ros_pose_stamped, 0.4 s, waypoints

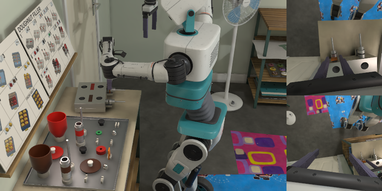R 382 -336 297, 0 0 -100, 0 100 0, 128. L 505 -35 69, 0 0 -100, -41 91 0, 42. Base. Camera -351 1618 1128, 31 -79 -52, -93 -37 1
right_pose: {position: {x: 0.3816, y: -0.3357, z: 0.2973}, orientation: {x: 0.000, y: -1.000, z: 0.000, w: 0.000}}
right_gripper: {position: 0.1280}
left_pose: {position: {x: 0.5050, y: -0.0347, z: 0.0686}, orientation: {x: 0.208, y: -0.978, z: 0.001, w: 0.000}}
left_gripper: {position: 0.0419}
base: {forward: 0.0000, left: 0.0000, turn_left: 0.000}

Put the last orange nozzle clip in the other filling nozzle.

right_pose: {position: {x: 0.3815, y: -0.3357, z: 0.2975}, orientation: {x: 0.000, y: -1.000, z: 0.000, w: 0.000}}
left_pose: {position: {x: 0.5044, y: -0.0334, z: 0.0895}, orientation: {x: 0.208, y: -0.978, z: 0.002, w: 0.001}}
left_gripper: {position: 0.0459}
